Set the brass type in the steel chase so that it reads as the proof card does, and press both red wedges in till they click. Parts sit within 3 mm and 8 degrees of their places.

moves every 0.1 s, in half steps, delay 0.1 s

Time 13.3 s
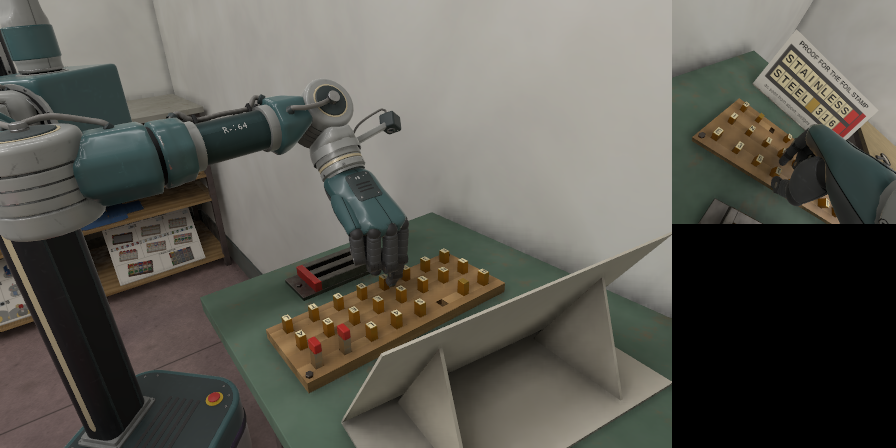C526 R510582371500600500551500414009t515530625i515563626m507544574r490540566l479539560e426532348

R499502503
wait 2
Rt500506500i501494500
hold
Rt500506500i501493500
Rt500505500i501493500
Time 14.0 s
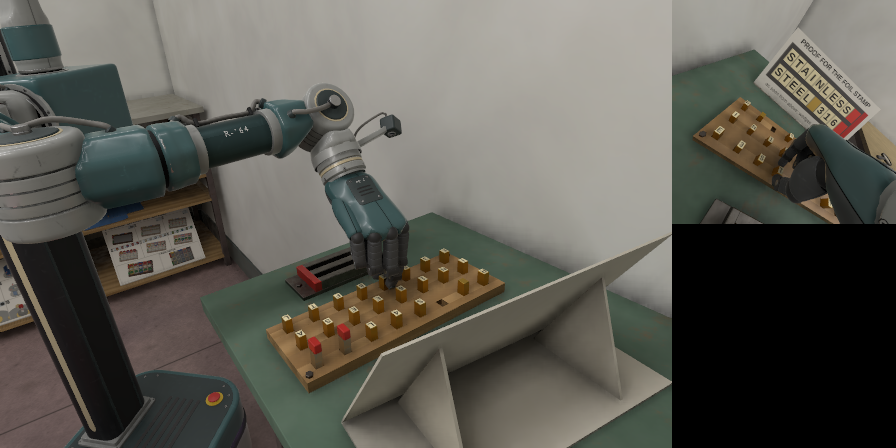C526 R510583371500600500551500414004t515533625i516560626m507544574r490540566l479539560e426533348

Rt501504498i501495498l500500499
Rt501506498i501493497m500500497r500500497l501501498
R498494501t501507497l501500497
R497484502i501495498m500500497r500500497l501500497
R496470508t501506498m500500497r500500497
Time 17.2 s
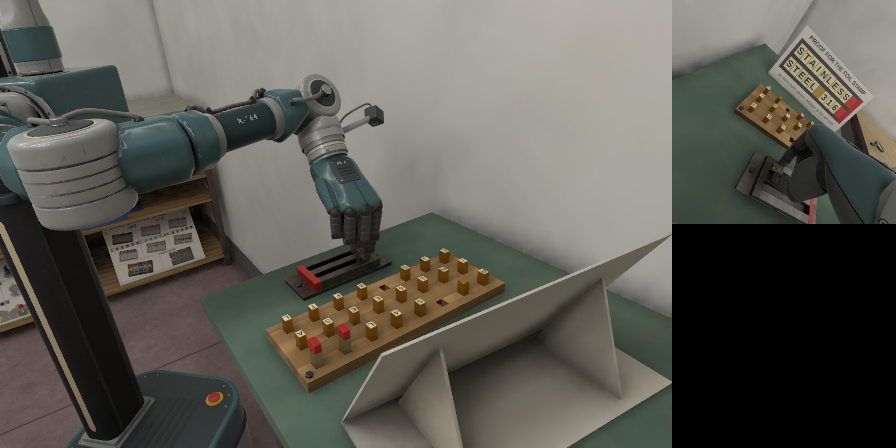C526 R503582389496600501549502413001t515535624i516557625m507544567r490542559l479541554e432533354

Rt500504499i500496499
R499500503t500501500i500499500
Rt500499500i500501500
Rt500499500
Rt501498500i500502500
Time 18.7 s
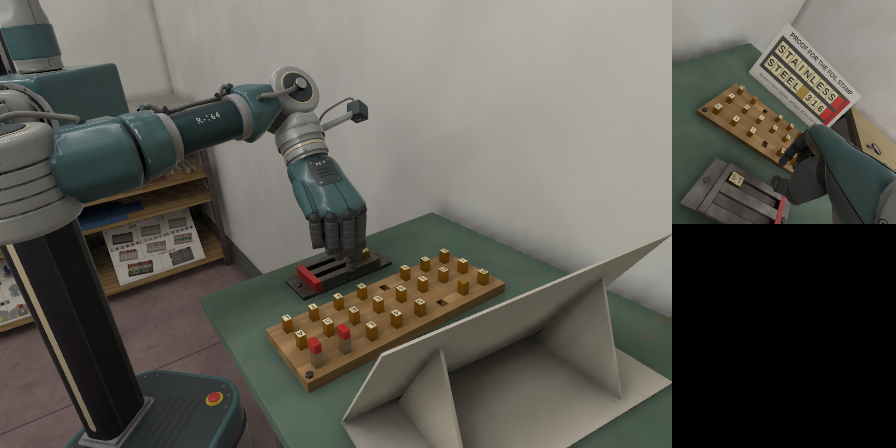C526 R496578374498600501550502413007t515531624i515562626m507543572r490541565l478541558e420531342

R458498412e422504449
R458500412499498498500e421502454
R462500417499498498500l501499501e427500462
R471506438499498498500
R481510465
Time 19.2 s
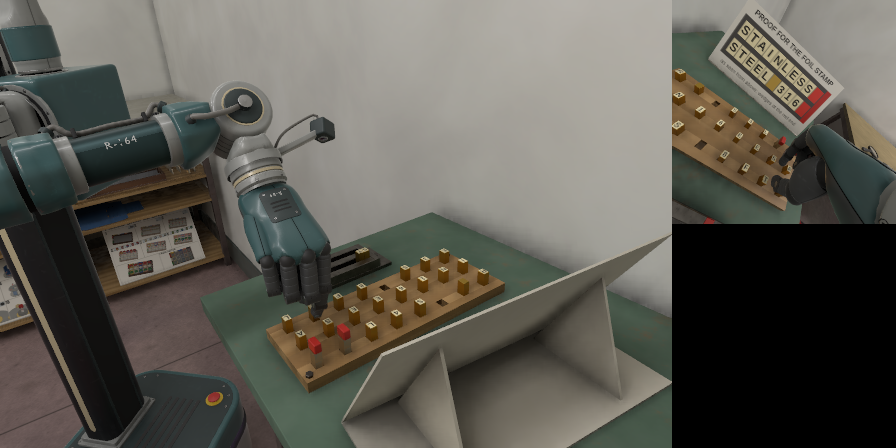C526 R486578350500600500551501414007t515531624i515562626m506544574r490540566l478540559e401531330

R491518487
R497522499
R499518503
R499508503
R498502501
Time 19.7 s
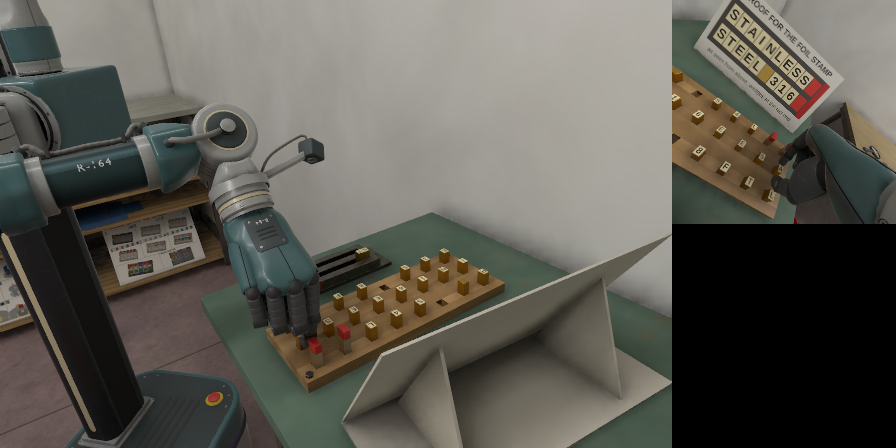C526 R484582345500600500552500414007t515531624i515562626m506544574r490540566l479539560e396533328

hold
hold
hold
R500498500t500505500i501494500
R502498499
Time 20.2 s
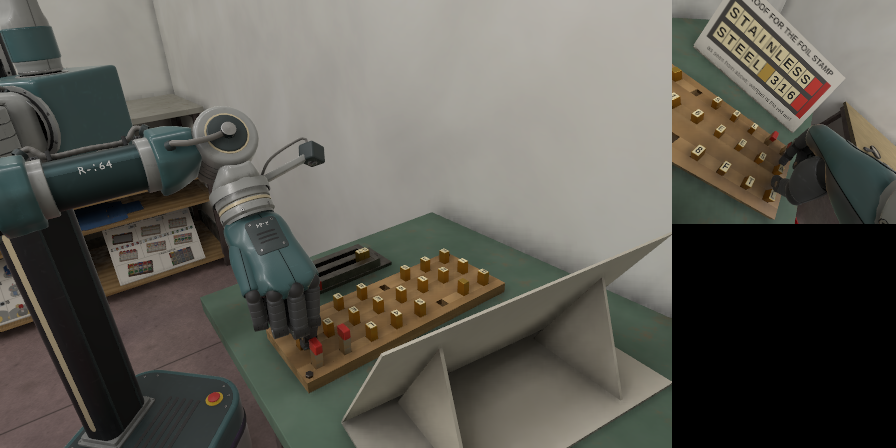C526 R483583345500600500552500414007t515531624i515562626m506544574r490540566l479539560e396533328

R500498500t500505500i501494500
Rt499501499i500498499
R498498501t500505498i501494498m500500499r500500499l500500499
R498496501t500506498i501493498m500500497r500500497l500500497
R498488501i501494498l501500497
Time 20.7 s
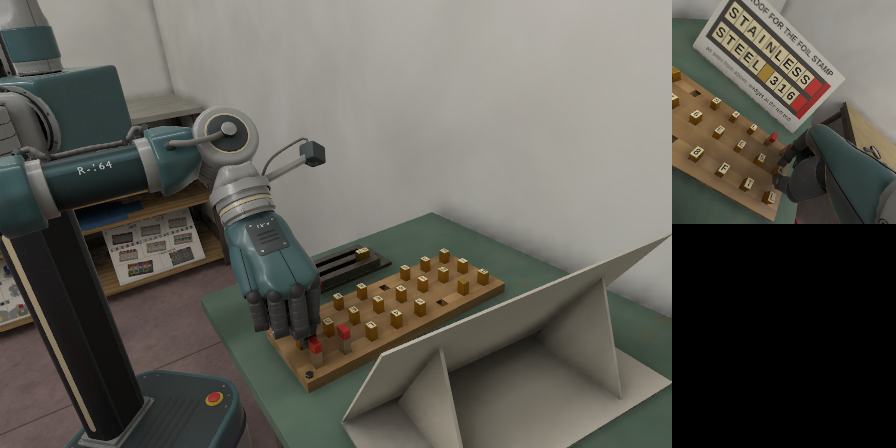C526 R484583344500600500552500414001t515535624i516557626m506544574r490540566l479539559e396533328

R499476506m500500497r500500497
R503466515t501506498m500500497r500500497l501501498
R509462528m500500497l500501498
R519470554
R528482578m500500497r500501498l500501498e557490527
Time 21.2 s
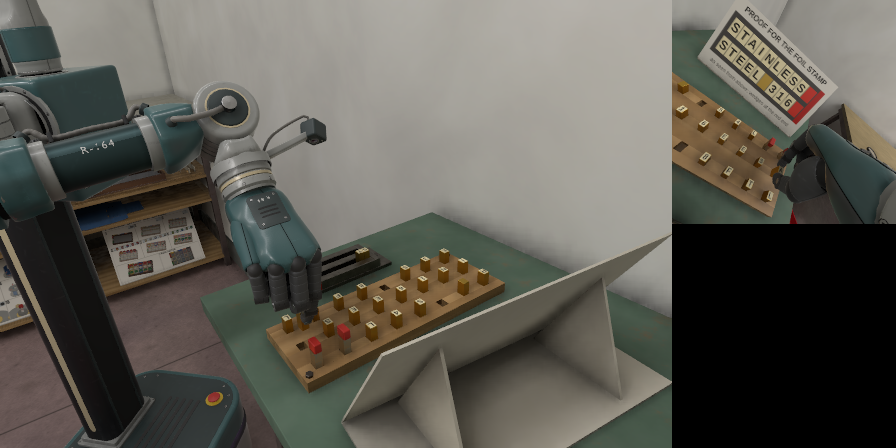C526 R485576348500600500551500414000t515535624i516557625m506544569r490540561l479540555e398532329

R532490591e568488536
R532494591498500501500
R531498590
R531498590
R531500590
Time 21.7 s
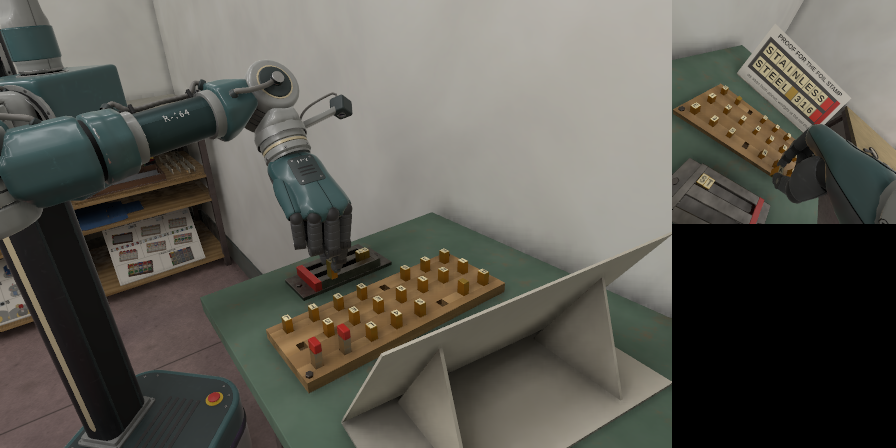C526 R493574369499600499552500414001t515535624i516557625m506544566r490541560l479541553e415530338

R529502586e557496553
R522506565
R511508538
R504512517
R501514504
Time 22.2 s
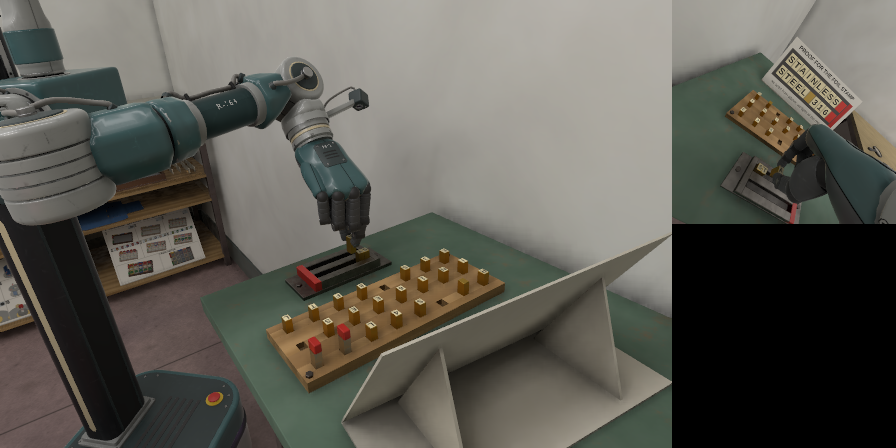C526 R500576387499600499552500414001t515535624i516557625m506544566r490541560l479541553e428530350

R499510503
R498506501
hold
hold
hold
R499502506497506499500
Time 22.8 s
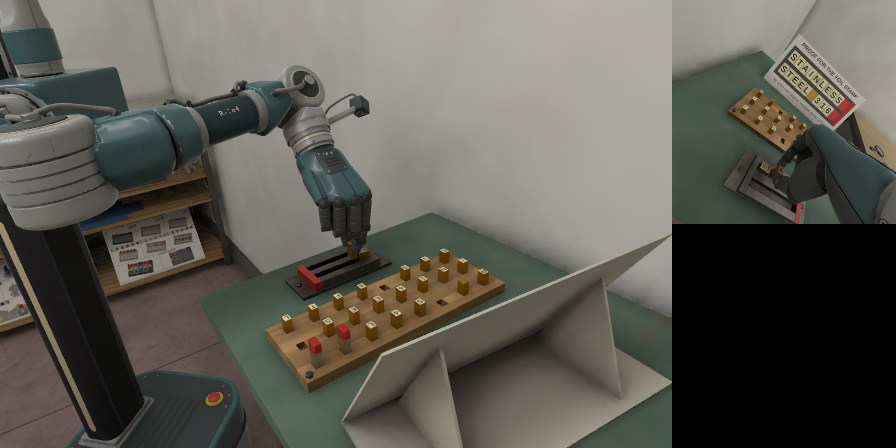C526 R500578387499600499552500414001t515535624i516557625m506544566r490541560l479541553e428531350

R501508504496510501500
R502512506496508501500
R502514503t502506499r500501499
R502514503
R502512503
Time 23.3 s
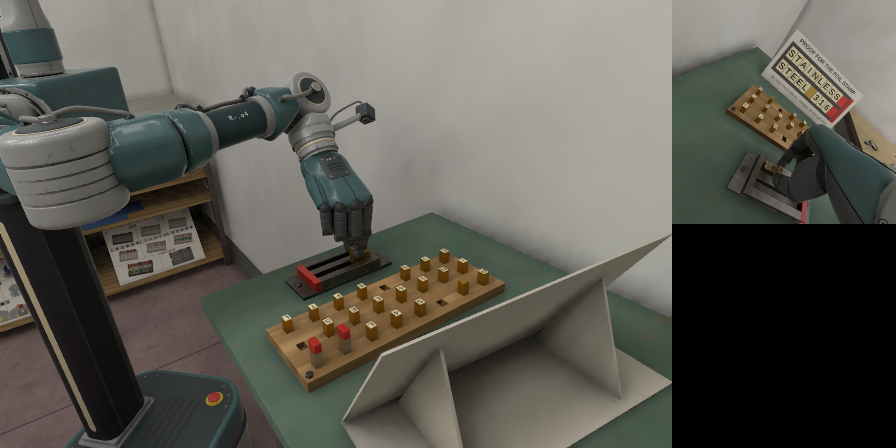C526 R501581388499600497547498412001t516535624i516557625m506544566r490542559l479541553e430532352

R501506504
hold
R499500503
hold
hold
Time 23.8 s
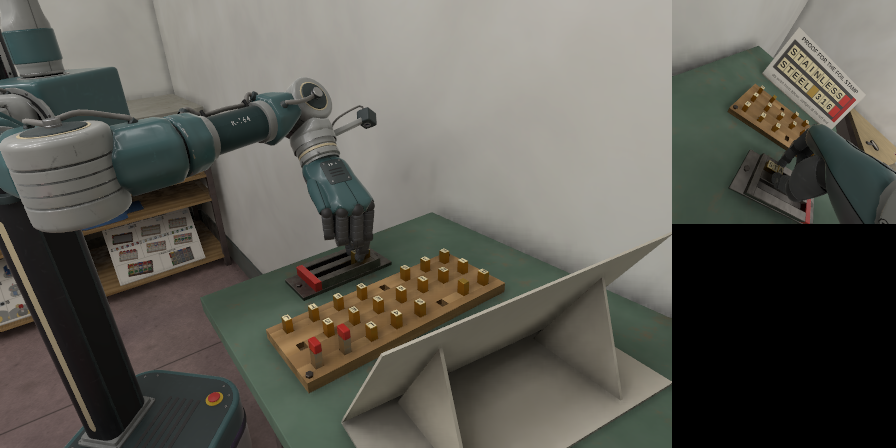C526 R501582388499600497547498412001t516535624i516557625m506544566r490542559l479541553e431533353

hold
R499500503t500503499i500497499
Rt501500500i500499500
R499500503t500499500i500501500
Rt500498500i500502500
R499498503t500498500i500502500
R498494501t501497500i500503500
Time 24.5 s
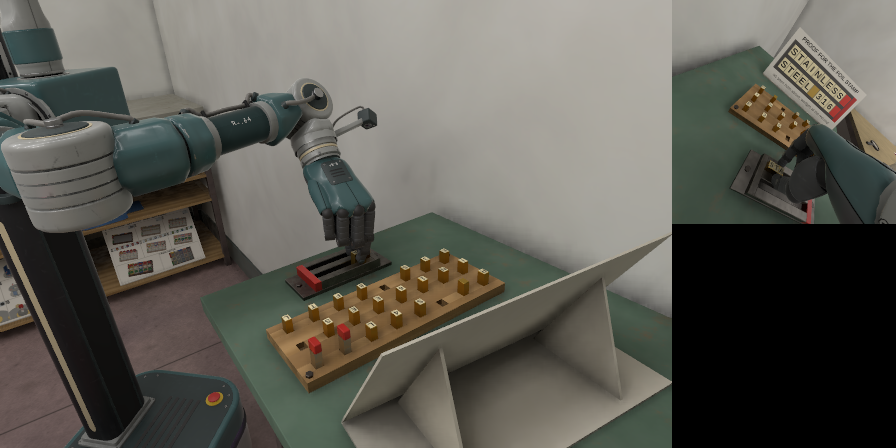C526 R501583388499600497547498412004t515533625i516559626m506544566r490542559l479541553e431533353

R497486502t500498500i499504500m500500502r500499501l500499501
R498482501m500499505r500500502l500500502
R511482498m500499505r500500502l500500503
R527484494500498500500m500500505r500500502l500500503
R556486487502498499500m500500502r500500502
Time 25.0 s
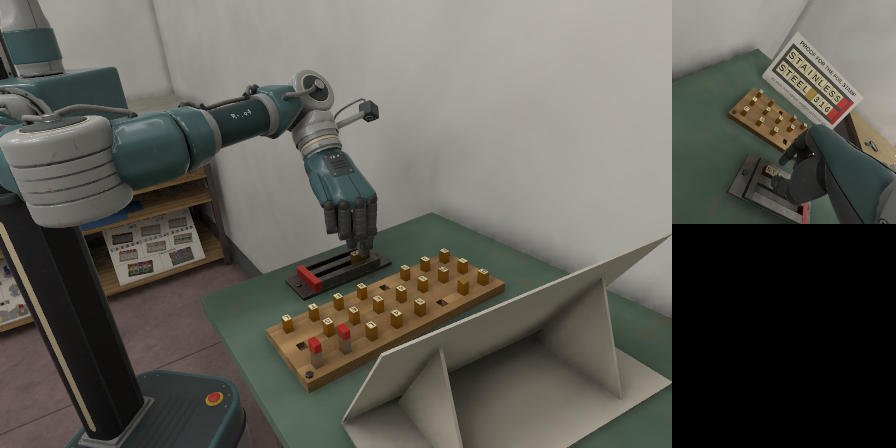C526 R503579388499600497547498412007t516531625i515563626m506543571r490542561l478541556e431532353

R581490477502496499500m500500502l500500502e524492532
R593494474502496499500r500500502e532494544
R593496474502496499500e534500552
R593498474502496499500r500500502l500499501e537500562
R589502474501496497500
